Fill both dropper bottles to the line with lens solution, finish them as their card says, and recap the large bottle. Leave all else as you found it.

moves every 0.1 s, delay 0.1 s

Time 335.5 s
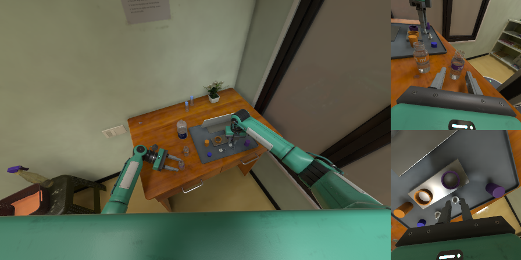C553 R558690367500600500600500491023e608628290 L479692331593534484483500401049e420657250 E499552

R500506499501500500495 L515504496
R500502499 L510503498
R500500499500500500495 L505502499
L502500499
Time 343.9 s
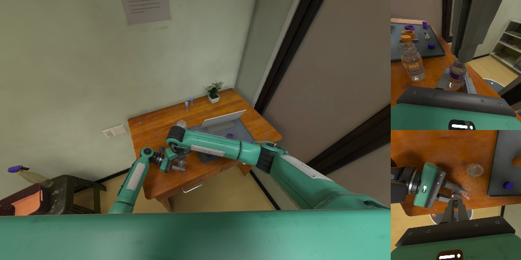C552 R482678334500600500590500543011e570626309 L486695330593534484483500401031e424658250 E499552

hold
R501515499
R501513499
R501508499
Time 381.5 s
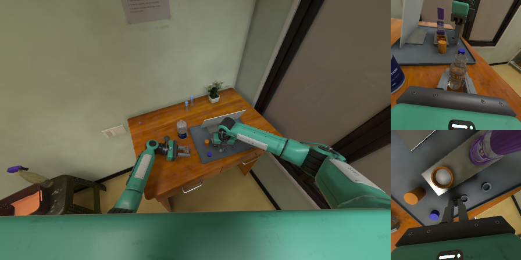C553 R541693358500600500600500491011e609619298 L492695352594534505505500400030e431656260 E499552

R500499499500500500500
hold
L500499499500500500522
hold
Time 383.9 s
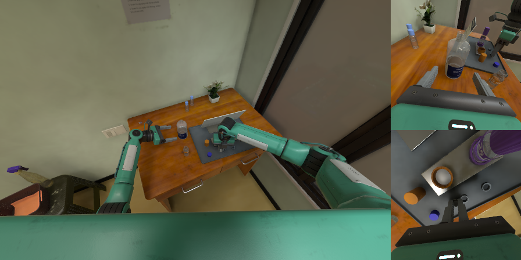C553 R541693358500600500600500491011e609619298 L467681380583537541545500411088e426654265 E499552

hold
hold
hold
hold
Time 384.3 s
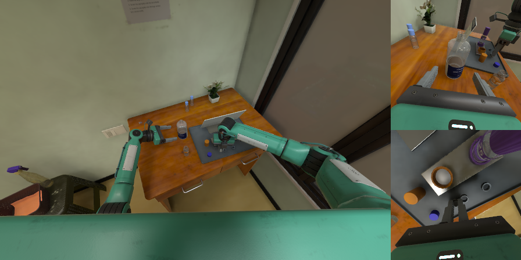C553 R541693358500600500600500491011e609619298 L467681380583537542545500411088e426654265 E499552

hold
L503500500500500500493
L508502503
L515504507500500500494
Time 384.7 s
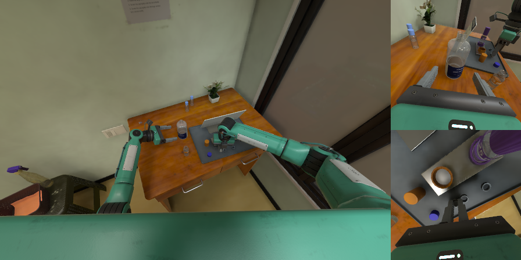C553 R541693358500600500600500491011e609619298 L468681380583537541545500411083e426654265 E499552

L521506510
L524508512
L524508512
L521507510
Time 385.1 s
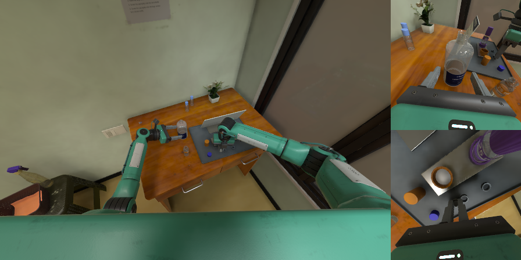C553 R541693358500600500600500491011e609619298 L478685385583537541545499411077e433652272 E499552

L517506508501500501496
L514505506
L511504504
L508502503
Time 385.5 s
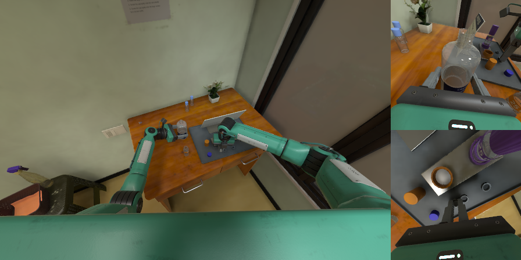C553 R541693358500600500600500491011e609619298 L484688388583537542545501411073e436651275 E499552

L504501502
hold
hold
L500498499500500500493
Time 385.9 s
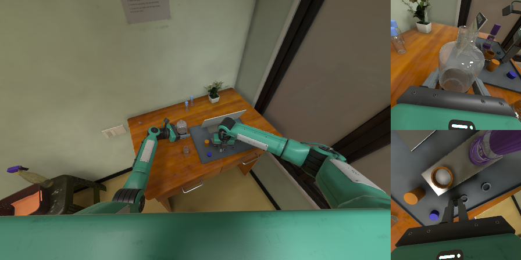C553 R541693358500600500600500491011e609619298 L487689390583538542545500411073e438650276 E499552

L500499499
L500499499500500500493
L499499499
L499499499500500500493
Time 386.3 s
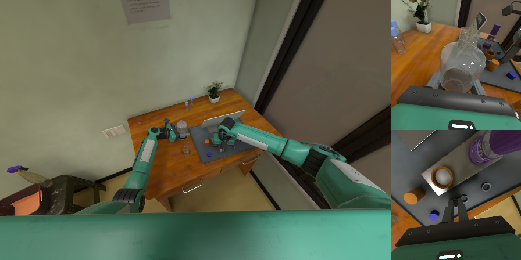C553 R541693358500600500600500491011e609619298 L487689390583538542545500411061e438650276 E499552

hold
hold
hold
L499499499500500500493
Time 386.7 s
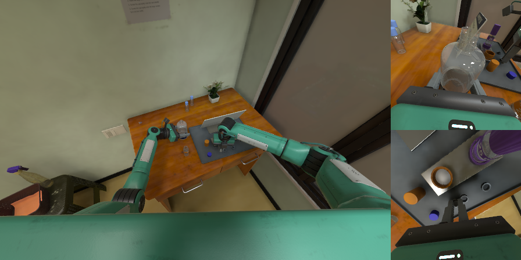C553 R541693358500600500600500491011e609619298 L487689390583538542545500411060e438650276 E499552

L499499499500500500504
hold
L499499499
hold
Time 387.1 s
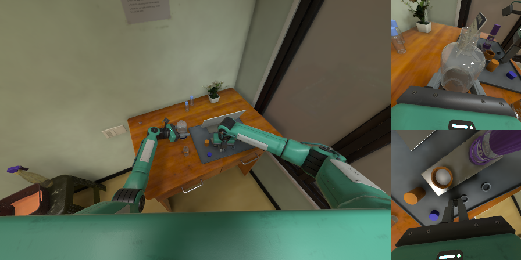C553 R541693358500600500600500491011e609619298 L487689390583538542545500411059e438650276 E499552

hold
hold
hold
L499492499
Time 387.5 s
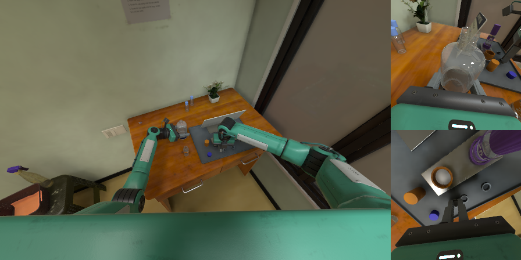C553 R541693358500600500600500491011e609619298 L486689390583538542545500411059e438650276 E499552

L498485498501499501500
L492483492506498506500
L486485485511496513500
L481490478516495519500
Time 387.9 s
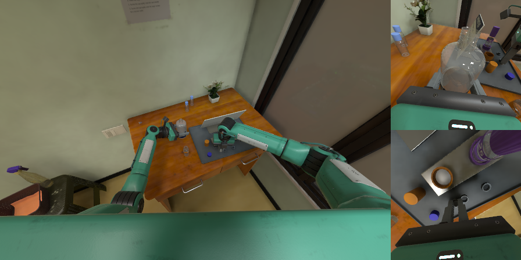C553 R541693358500600500600500491011e609619298 L485685388580540544546505411059e436652272 E499552

L477494474518495523500
L476497473517496525500
L477497475515496526500
L481499481513497523500
